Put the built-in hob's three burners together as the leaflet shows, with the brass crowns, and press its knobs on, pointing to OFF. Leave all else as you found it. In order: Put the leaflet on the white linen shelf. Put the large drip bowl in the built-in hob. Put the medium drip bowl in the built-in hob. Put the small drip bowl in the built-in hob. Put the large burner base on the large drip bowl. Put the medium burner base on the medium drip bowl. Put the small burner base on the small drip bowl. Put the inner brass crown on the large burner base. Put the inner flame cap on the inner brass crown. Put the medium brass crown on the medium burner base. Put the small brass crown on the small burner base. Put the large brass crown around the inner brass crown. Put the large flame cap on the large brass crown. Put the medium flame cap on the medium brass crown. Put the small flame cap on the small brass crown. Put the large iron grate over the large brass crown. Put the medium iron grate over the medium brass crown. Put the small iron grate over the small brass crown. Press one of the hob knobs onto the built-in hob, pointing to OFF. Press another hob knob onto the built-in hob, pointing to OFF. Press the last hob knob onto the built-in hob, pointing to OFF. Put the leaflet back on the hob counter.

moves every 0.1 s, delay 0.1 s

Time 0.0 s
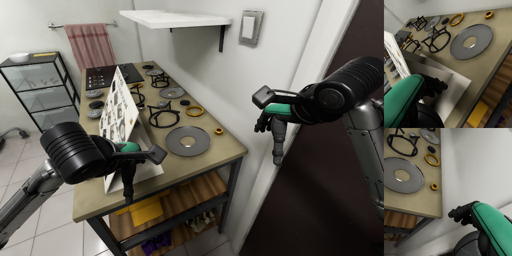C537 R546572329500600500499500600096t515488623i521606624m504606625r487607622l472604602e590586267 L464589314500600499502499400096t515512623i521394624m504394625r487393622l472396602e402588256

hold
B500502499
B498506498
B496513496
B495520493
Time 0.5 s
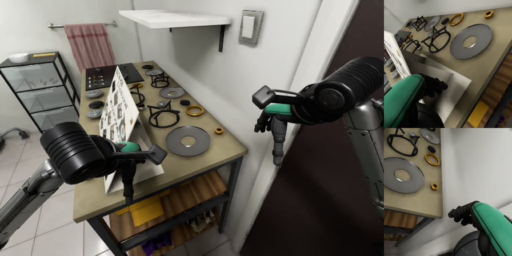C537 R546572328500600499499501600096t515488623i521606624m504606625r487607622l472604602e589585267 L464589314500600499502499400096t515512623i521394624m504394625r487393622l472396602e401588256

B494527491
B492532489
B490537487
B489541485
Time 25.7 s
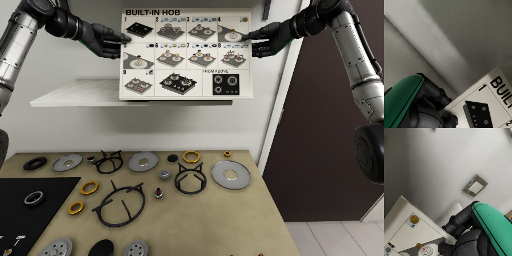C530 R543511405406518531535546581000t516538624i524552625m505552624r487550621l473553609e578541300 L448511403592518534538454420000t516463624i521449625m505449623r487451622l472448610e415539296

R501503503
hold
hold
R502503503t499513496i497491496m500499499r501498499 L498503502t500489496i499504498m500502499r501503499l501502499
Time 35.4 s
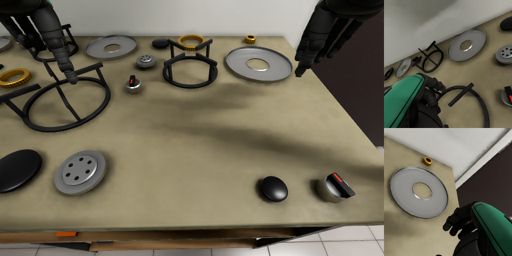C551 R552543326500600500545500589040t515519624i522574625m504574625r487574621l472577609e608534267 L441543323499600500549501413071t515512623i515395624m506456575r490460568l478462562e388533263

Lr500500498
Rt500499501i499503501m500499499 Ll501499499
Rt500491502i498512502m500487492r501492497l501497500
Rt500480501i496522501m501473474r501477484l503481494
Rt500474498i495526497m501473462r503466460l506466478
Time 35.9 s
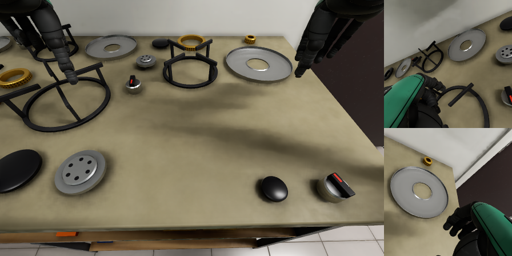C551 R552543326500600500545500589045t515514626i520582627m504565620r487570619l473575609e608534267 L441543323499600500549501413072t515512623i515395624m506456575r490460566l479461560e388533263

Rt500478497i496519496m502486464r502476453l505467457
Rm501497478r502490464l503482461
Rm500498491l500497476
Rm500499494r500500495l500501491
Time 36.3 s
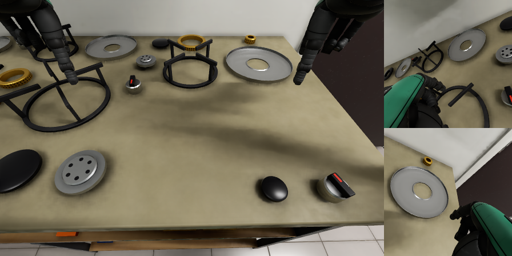C551 R552543326500600500545500589071t515489623i516605624m506545579r490540570l478538566e608534267 L441543323499600500549501413072t515512623i515395624m506456575r490460566l479461560e388533263

Rr500500498l500501496
Rt500501500i500495501l501500497 Lt500499500i499504501
R502501506501499501500t500506501i500487502e503497497 L506500504500502499500t500494502i499513502
R504501515502498504500t500511501i500483501e506495493 L514500511501505498500t500488501i500518501e504494505
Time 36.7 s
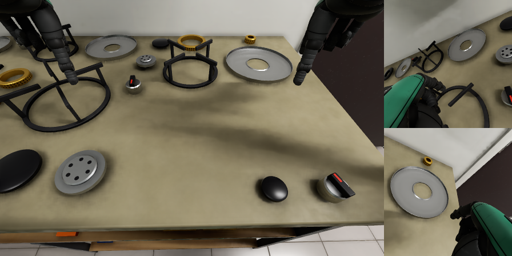C551 R552543326500600500545500589069t515489623i516602624m506544575r490540566l479539560e608533267 L441543323499600500549501413070t515511623i515397624m506456575r490460566l479461560e388533263

R508501525503497507500t500515501i500486501e507497492 L525501520502508497500t500485501i500514501e507486507
R510502534504495509500t500513500i500495500e506502492 L532500526502511495500i500505500e512488512
R512503540505494511500t500505500i500498500e505506494 L537501529502513494500t500490499i500504500e517497517
R512503544505494512500t500507501i500490500m500500499r500501499l500500499e502510498 L539502531502514494500t500497500i500507500m500500499e520502519
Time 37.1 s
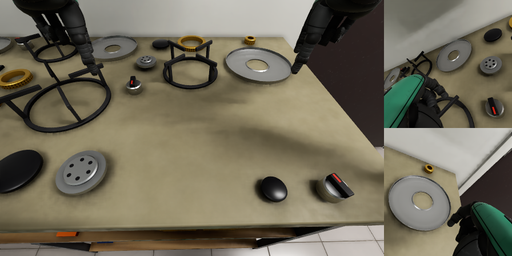C550 R555544338489599504540500592046t515505624i516587626m506544575r490540566l479539560e610534264 L453544333505600502537500407047t515496624i515413625m506456575r490460566l479461560e393529269

R512503543505494512500t500504500i500497500m501500500r500501500l500501500e498512501 L539502532502514494500t500501500i500501500
R512502541505494511500t500509500i500494500m500500499r500500499l500500499e496510503 L540501532502514494500t500498500i500499500
R510501533504495509500t500501500i500503500m500500501r500500501l500500501e496506504 L540501532502514494500i500498500
R507502525503497507500t500499500e496504504 L540502532502514493500
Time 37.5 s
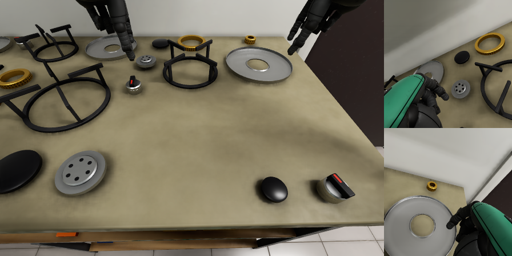C551 R560546356473596508532501595036t515511625i516581626m506544574r490540566l479539559e609537266 L470544346514599501517499401042t515493624i515415625m506456574r490460566l479461560e404530277

R503500515503498505500 L540501533502514493500i500501500
R501499506 L539501532502514493500
Rm500500499 L539502532501514493500
L540501533500513494500
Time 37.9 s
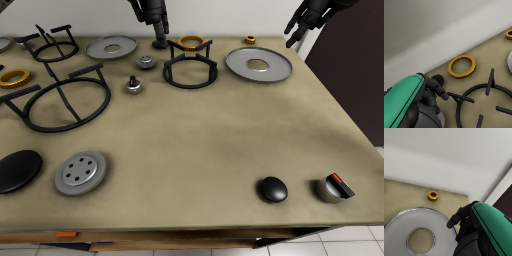C550 R561546362467594510529500596039t515509625i516584626m506544575r490540567l479539560e608538266 L488545360523597498496499400040t515491624i515416625m506456574r490460566l479461560e418531284

L539501532500513494500
Ri499500500 L538501531500513494500
R500500499 L531501526500511495500
L524501519500508496500
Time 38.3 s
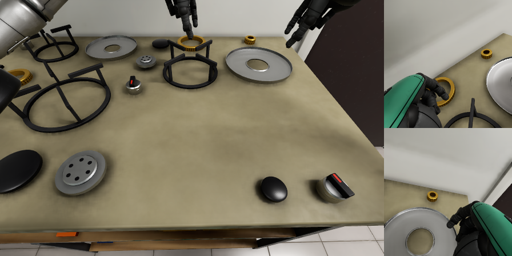C551 R561546361467594510529500596039t515509625i515584626m506544574r490540567l479539560e608538266 L504546373530595491477498403040t515491624i515416625m506456574r490460566l479461560e439527288

L514500511501504497500
hold
hold
hold
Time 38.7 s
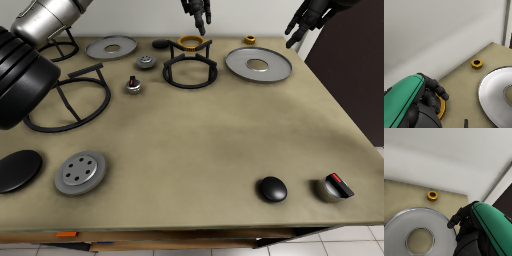C551 R561546361467594510529500596040t515509625i515584626m506544574r490540567l479539560e608538266 L509546377533594490471499404040t515491624i515416625m506456574r490460566l479461560e446525288

L500500500500500500500
B500494500
B499482500
B498470501
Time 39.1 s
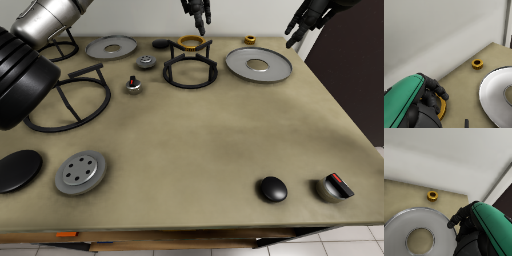C551 R561546361468594510529500596040t515509625i515584626m506544574r490540567l479539560e611538266 L509546377533594490471500404040t515491624i515416625m506456574r490460566l479461560e448525288

B497464501
B498468500
B499481500
hold
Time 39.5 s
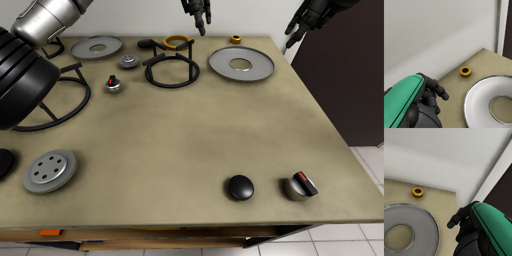C550 R561546361467594510529500596039t515509625i515584626m506544574r490540567l479539560e607538266 L509546377532594490471499404040t515491624i515416625m506456574r490460566l479461560e445525288

hold
hold
hold
hold
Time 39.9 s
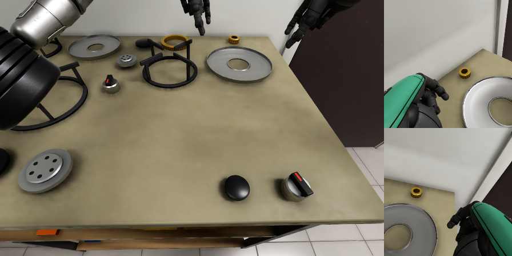C550 R561546361468594510529500596039t515509625i515584626m506544574r490540567l479539560e609538266 L509546377533594490471500404040t515491624i515416625m506456574r490460566l479461560e446525288

hold
hold
hold
hold
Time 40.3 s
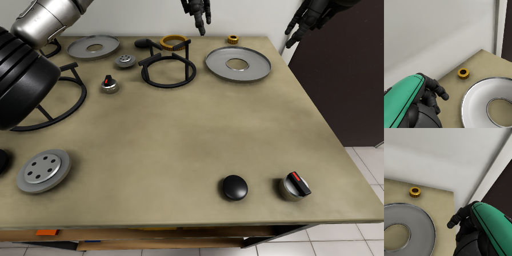C551 R561546361467594510529500596039t515509625i515584626m506544574r490540567l479539560e608538266 L509546377533594490471500404040t515491624i515416625m506456574r490460566l479461560e446525288

R500501500 L500501500
R500510501 L501511500
R500522503 L501522500500501500500
R500534504 L501535501
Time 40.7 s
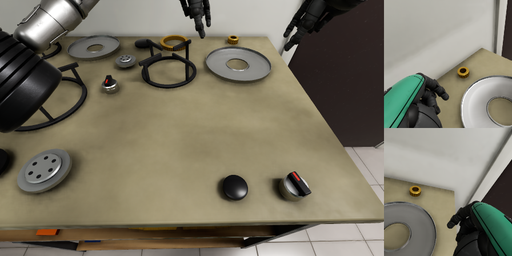C550 R561551362467594510529500596039t515509625i515584626m506544574r490540567l479539560e609540265 L510551377533594490471500404040t515491624i515416625m506456574r490460566l479461560e445528288

R499540504499501500500 L501541501499501500500
R499538503 L501539500
R499530502 L501531500
R496518501 L504519498
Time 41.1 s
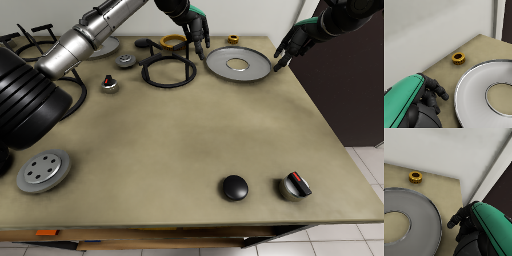C551 R561566363468594509530501595039t515509625i515584626m506544574r490540567l479539560e609545263 L510567377533594488470499405040t515491624i515416625m506456574r490460566l479461560e444537288

R492508502 L509509497
R488503503 L513505496
R487502504 L514506496
R490503503i501500500 L511506497t503499501
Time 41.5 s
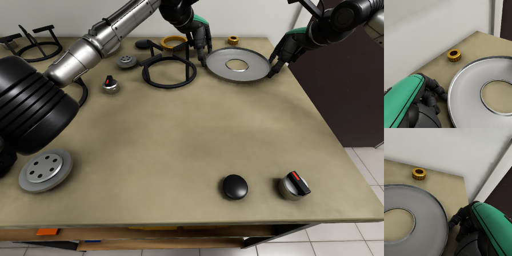C550 R557568365468594510530501595041t510508624i512586625m506544574r490540567l479539560e607547266 L513568377532594489470499404041t510492623i513414625m506456574r490460566l479461560e446538289

R492503502r500500499l500500499 Li502501500
Ri503498500m500500499r500500498 L509506498t507499501i503502500
Lt509499501i504503501
Rm500500499l500500499 Lt510499501
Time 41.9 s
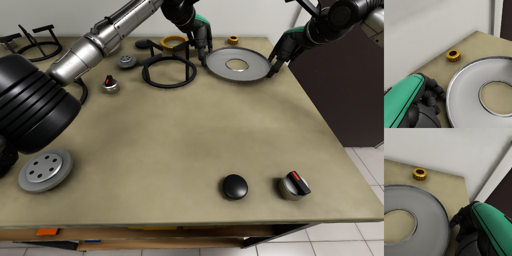C550 R557568365468594509531501595042t509508624i512586625m506544573r490540565l478539559e607546266 L513568377532594488471498404041t510491624i513414625m506456574r490460566l479461560e446537289

Lt511498501i505504501
R493501501 L509503497t507499501i503503501
R493498501 L509500497t505499500i502503500m500500499r500500499l500500499
R493494501 L509496497501501499500
R493488501e499494502 L508491497
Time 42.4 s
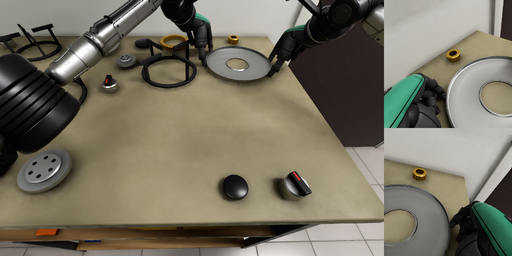C551 R557567364469594509531501595043t509507624i512586625m506544573r490540565l478539558e607546266 L513567376532594488471498404042t510492624i513414625m506456573r490460565l479461559e446537288

R494477499 L508478496
R493467497 L507466494
R491461496501498501500 L504460492
R486460497501497501500 L499459492500500499500e494481500
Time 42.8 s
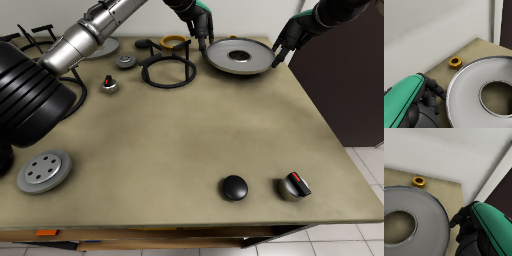C550 R557556364468594510531501595043t509507624i512586625m506544573r490540565l478539558e606542268 L513556376532594489471499404042t509492623i513414625m506456573r490460565l479461559e446532288

R474470499500495501500 L486469490500497499500e477490500
R461482500500493501500 L472481487500495499500
R454491501501492500500 L464491485499494498500
R452496501501491500500e480496516 L463495485500494498500
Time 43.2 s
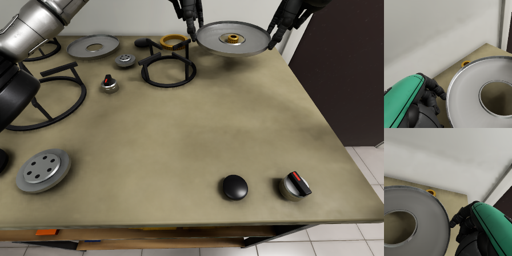C551 R545547364468594507524500597043t508507624i512587625m506544573r490540565l478539558e600539274 L500547372533594492479499402042t509493623i513414625m506456573r490460565l479461559e432531287

R452498500500491501500 L463498485500494499500
R452498500500491502500 L463498485499494500500
R452499501500491501500 L463498486499494500500
R452498501501491501500 L463497487500494499500
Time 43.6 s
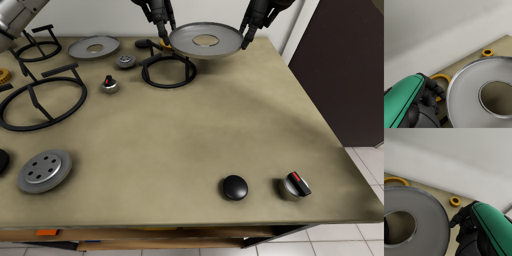C550 R527548365467594503512501599043t508507624i512587625m506544573r490540565l478539558e591538280 L482548367533594496490499401042t509492623i512414625m506456573r490460565l479461559e415535283

R451497500501491501500 L463498486500494499500
R451498500500492501500 L463498486500494499500e470502483
R451498500500492501500 L463498486499494499500
R451498500501491501500 L464498486499494499500
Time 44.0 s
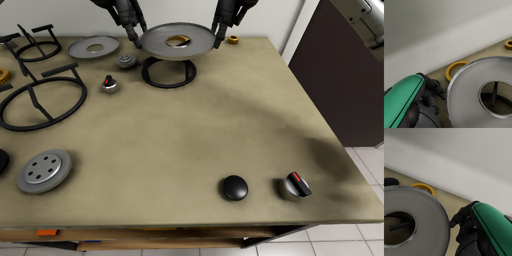C550 R509548366467594499501501600043t508507624i513586625m506544573r490540565l478539558e580538286 L464548363534594500501499400042t509492623i512413625m506456573r490460565l479461559e402537275

R451498500501491501500e470493510 L464498487500495499500
R451498500501492501500 L464498487500495500500
R450497499500492502500 L464498487500494500500
R451498499500492501500 L465498487500494499500
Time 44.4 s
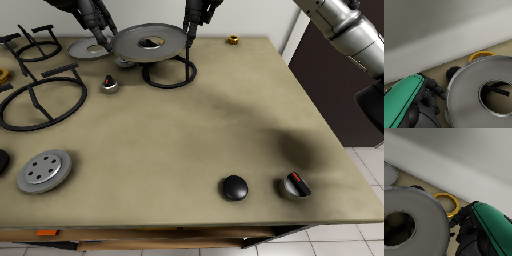C550 R491548367467594496490501599044t507506624i513586625m506544573r490540565l478539558e567535289 L446548358533594503512499401042t510492623i512413625m506456573r490460565l479461559e392538266

R457498499501493501500 L470498489500495499500
R465498498501494501500 L478498492500497499500
R478498498 L491498495500499500500
hold
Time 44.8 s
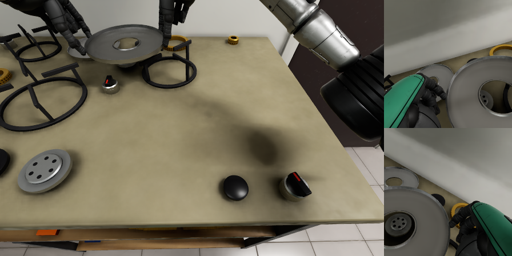C550 R479548367468594493483501598044t507506624i513586625m506544573r490540565l478539558e556533291 L434548355533594505519499402042t510492624i512413625m506456573r490460565l479461559e386539260

L506497499
R495497497
hold
B500505502
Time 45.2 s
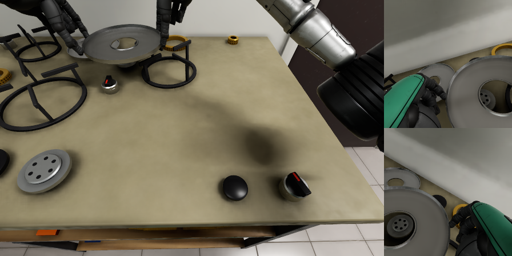C550 R478548367468594494483501598044t507506624i513586625m506544573r490540565l478539558e556533291 L434548355532594505519499402042t510492624i512413625m506456573r490460565l479461559e386538260

B500513504
R493498497500499501500 B500522507
R491498497 B500531511
B501540514
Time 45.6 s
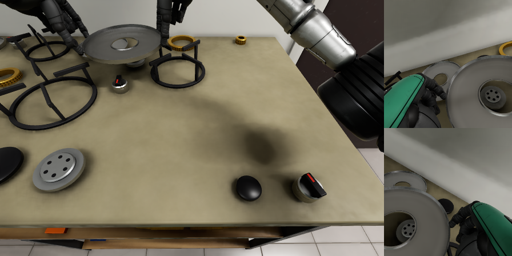C550 R478548367467594493482501598044t507506624i513586625m506544573r490540565l478539558e556533291 L434548355532595505519499402042t511492624i512413625m506456573r490460565l479461559e385538260

B501547516
B500553518
B500558520
B500563521
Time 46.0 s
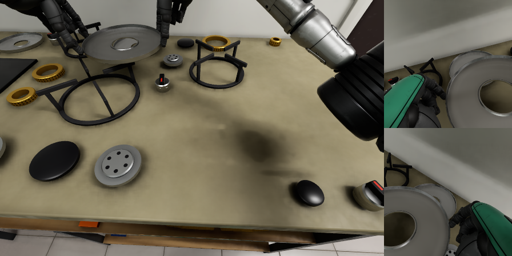C550 R478548367467594493482501598044t507506624i513586625m506544573r490540565l478539558e560533290 L434548355532595505519499402042t511492624i512413625m506456573r490460565l479461559e390539261

B500565523
B499567523
B500567523
B500565522
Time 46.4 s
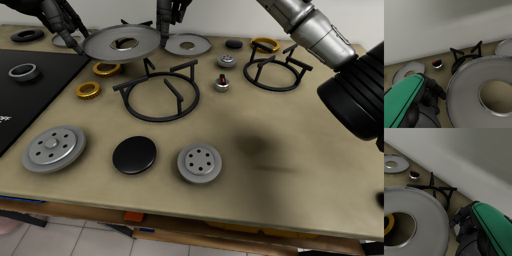C550 R478548367467594493482501598044t507506624i513586625m506544573r490540565l478539558e556533291 L434548355532594505519499402042t511492624i512413625m506456573r490460565l479461559e386538260

B500562522
B500559520
B500554518
B500548517
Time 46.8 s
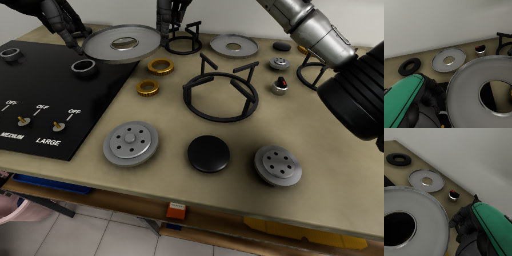C550 R478548367467594493482501598044t507506624i513586625m506544573r490540565l478539558e557533291 L434548355533594505519499402042t511492624i512413625m506456573r490460565l479461559e387538260

B500540515
B500532511
R497497497 B500523508
B500514505
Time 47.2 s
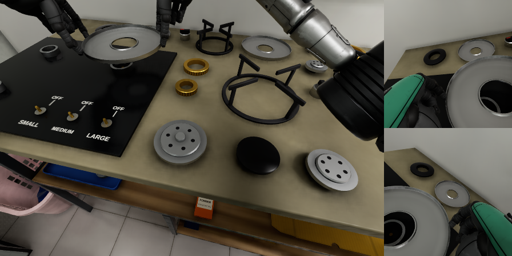C550 R478548367468594493482501598044t507506624i513586625m506544573r490540565l478539558e557533291 L434548355533594505519499402042t511492624i512413625m506456573r490460565l479461559e387539260

B500506502
hold
hold
hold
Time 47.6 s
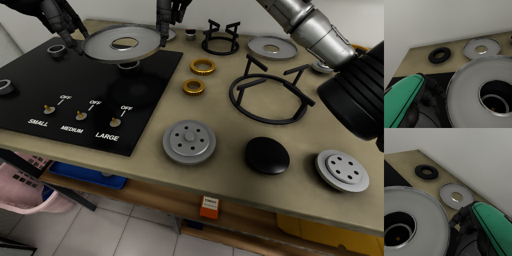C550 R478548367467594493482501598044t507506624i513586625m506544573r490540565l478539558e556533291 L434548355532594505519499402042t511492624i512413625m506456573r490460565l479461559e386539260

hold
hold
hold
hold
R493507498 L504507500
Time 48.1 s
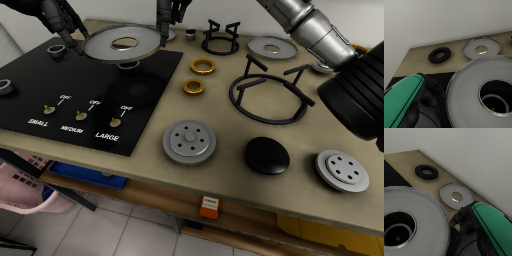C550 R478548367467594493482501598044t507506624i513586625m506544573r490540565l478539558e556533291 L434548355532594505519499402042t511492624i512413625m506456573r490460565l479461559e386539260

R491517499 L503517501
R490525500 L502526502
R491527500 L502528502
R493523498 L504524500
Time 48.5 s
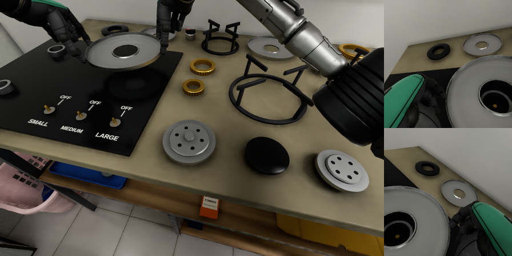C550 R477556368467594493482501598044t507506624i513586625m506544573r490540565l478539558e556538290 L433557356532594505519499402042t511492624i512413625m506456573r490460565l479461559e385542257

R494517497 L505517499
R495513497 L506513499
R495510497 L506511500
R495506497 L506506500
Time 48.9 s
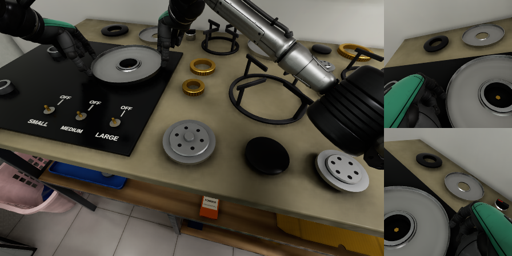C550 R477564368467594493482501598044t507506624i513586625m506544573r490540565l478539558e557542290 L432565356533594505519499402043t511492624i512413625m506456573r490460565l479461559e384544256

hold
hold
hold
R502497499 L498499498t504498501m500500499r500500499l500500499
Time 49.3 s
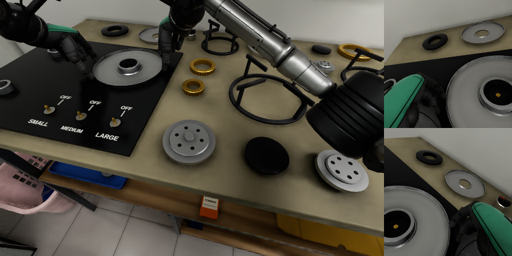C550 R477566368467594493482501598044t507506624i513586625m506544573r490540565l478539558e557543290 L432566356533594505519499402043t511492624i512413625m506456573r490460565l479461559e384545256

R509495501t508502501i502500501 L491498497t504499501i503502501m500501500r500499500l500501500
R511485501t506499500i501502500m500500501r500500501l501500501 L490488497t503501501i502500501m500500501r500500501l500500501
R509473501t502501500i500496500 L492476497t501502500i500498500m500500502
R509460501500499499500t500506500i500490500e500476503 L496461499500499501500
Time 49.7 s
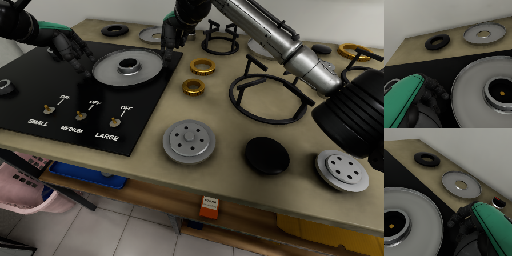C550 R480560368467594493482500598043t515506624i515586625m506544574r490540565l479539559e559541290 L429561355533594505518499402042t515493625i515414626m506456574r490460566l479461559e383543255

R512455502501496497500t500511500i500488500m500500501 L500455501499499504500t500501500
R523466506502492493500t500511500i500488500 L505465503498498509500
R532483509503489489500t500510500i500488500 L508482506496497514500e516484523
R537494511504487488500t500509500i500495500 L509493508496496516500
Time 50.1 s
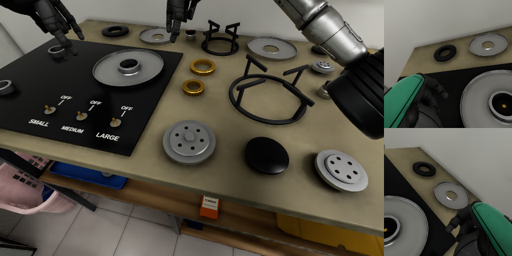C550 R490546371477597493472500596024t515518624i515571626m506544574r490540566l479539559e560531291 L430547357522598503521498402044t515494624i515413625m506456574r490460566l479461560e388537263

R537498511505486488500t500509500i500495500 L508497507496496516500
R536498510505487489500t500499500m500500499 L507499505497496513500
R535499509505488490500t500498500i500496500r500500499l500500499 L505499503498498509500
R528499507505490492500t500504500i500498500m500500501r500500501l500500501 L502499501499499505500
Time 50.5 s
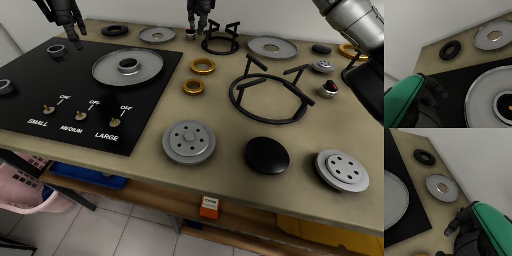C550 R506546375494600496454500589017t515522625i515566626m506544574r490540566l479539559e564528290 L432547359503600499526498403044t515494625i515413625m506456574r490460566l479461560e394533270

R520499505504493494500t500503500m500500501r499500500l499500500
R510499503502496496500r500500501l500500501 L500499500
Rt500502500
hold
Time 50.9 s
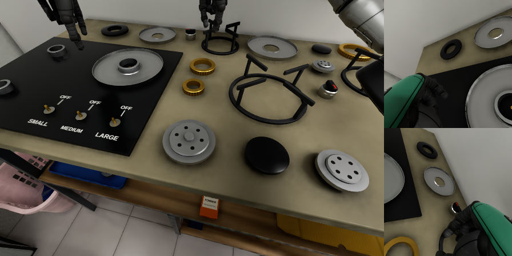C550 R512546377500600500447501585013t515526625i515565626m506543574r490540566l479539560e565528290 L432547359501600499526498404044t515494625i515413625m506456574r490460566l479461560e395533270

R500500499
hold
hold
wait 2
B501499496
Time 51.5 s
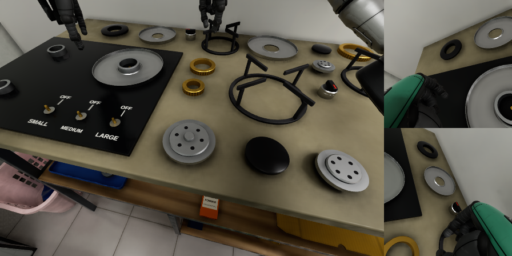C550 R512546377501600500448501585011t515528625i515565626m506543574r490540566l479539560e565528290 L432547359501600499526498404044t515494625i515413625m506456574r490460566l479461560e395533270

B505495482
B509489464
R504501502500500501500 B513483449
B515480441
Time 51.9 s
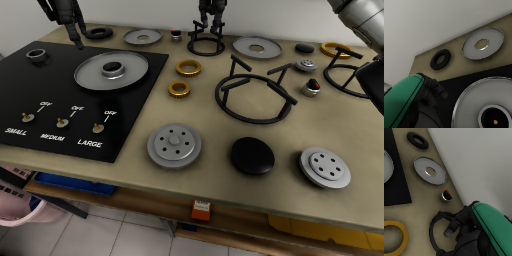C550 R512546377501600500448501585011t515528625i515565626m506543574r490540566l479539560e566528290 L432547359501600499526498404044t515494625i515413625m506456574r490460566l479461560e396533270

B515481440
B513483446
B509487459
B505493477
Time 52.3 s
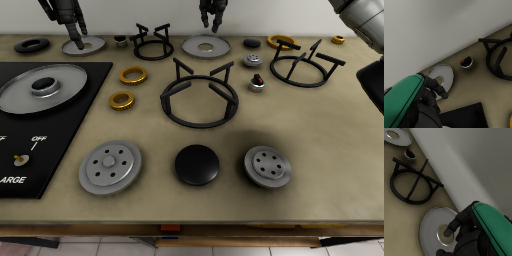C551 R512546377500600500447500585011t515528625i515565626m506543574r490540566l479539560e565528289 L432547359501600498526498404044t515494625i515413625m506456574r490460566l479461560e395532270

hold
hold
hold
hold
